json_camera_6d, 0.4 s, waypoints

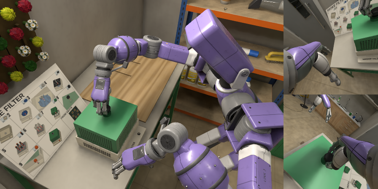R -152 54 871, -4 68 73, -17 71 -68, 33, tips 15 23 124, 24 72 125, 6 71 125, -10 40 65. L -27 247 706, -3 69 72, 99 -6 10, 96, tips 15 12 123, 21 -106 124, 4 -106 125, -13 -107 122. Base. Camera 882, 4 -70 -72
{"right": {"position": [-0.152, 0.054, 0.871], "rotation": [0.984, 0.154, -0.092, -0.175, 0.714, -0.678], "gripper": 0.033, "thumb": [0.015, 0.023, 0.124], "index": [0.024, 0.072, 0.125], "middle": [0.006, 0.071, 0.125], "ring": [-0.010, 0.040, 0.065]}, "left": {"position": [-0.027, 0.247, 0.706], "rotation": [-0.115, -0.718, 0.687, 0.993, -0.059, 0.105], "gripper": 0.096, "thumb": [0.015, 0.012, 0.123], "index": [0.021, -0.106, 0.124], "middle": [0.004, -0.106, 0.125], "ring": [-0.013, -0.107, 0.122]}, "base": [0.000, 0.000, 0.000]}

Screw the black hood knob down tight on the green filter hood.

{"right": {"position": [-0.151, 0.054, 0.871], "rotation": [0.493, 0.644, -0.585, -0.869, 0.337, -0.362], "gripper": 0.017, "thumb": [0.016, 0.041, 0.120], "index": [0.023, 0.062, 0.123], "middle": [0.006, 0.064, 0.123], "ring": [-0.010, 0.040, 0.060]}, "left": {"position": [-0.028, 0.246, 0.706], "rotation": [-0.116, -0.717, 0.687, 0.993, -0.059, 0.106], "gripper": 0.096, "thumb": [0.015, 0.012, 0.123], "index": [0.021, -0.106, 0.124], "middle": [0.004, -0.106, 0.125], "ring": [-0.013, -0.107, 0.122]}, "base": [0.000, 0.000, 0.000]}
